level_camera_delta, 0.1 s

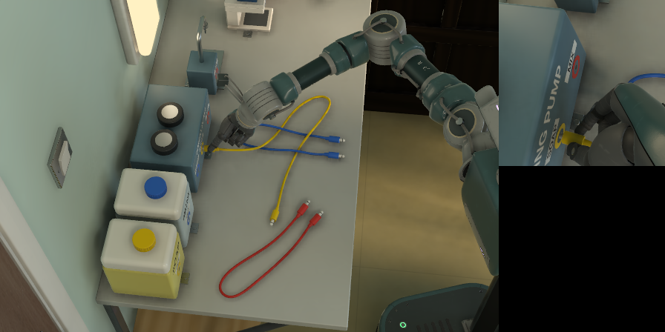R -162 1679 1114, -65 63 -43, 11 64 76, 2, tips 16 36 124, 16 60 125, 7 45 63, -10 43 56, -22 42 51. Base. Camera 1736, -4 85 53, 100 4 0

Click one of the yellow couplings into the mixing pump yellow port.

R504503500501505506501t500499500i500501500m500500501r500500500l500500500 B500500501
